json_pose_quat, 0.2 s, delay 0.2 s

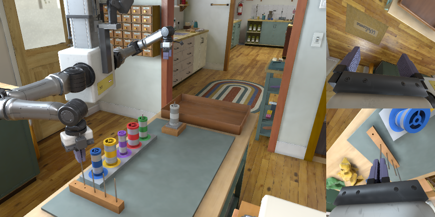R 260 -610 1004, 0 0 -100, 66 76 0, 3. L 345 517 1135, 0 0 -100, 0 -100 0, 94. Base. Camera 699 -1266 1513, -19 90 -40, 98 21 0
{"right": {"position": [0.260, -0.610, 1.004], "rotation": [0.000, 0.350, 0.937, 0.000], "gripper": 0.003}, "left": {"position": [0.345, 0.517, 1.135], "rotation": [0.000, 1.000, 0.000, 0.000], "gripper": 0.094}, "base": [0.000, 0.000, 0.000]}

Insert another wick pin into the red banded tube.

{"right": {"position": [0.269, -0.566, 1.089], "rotation": [-0.001, 0.350, 0.937, 0.000], "gripper": 0.000}}
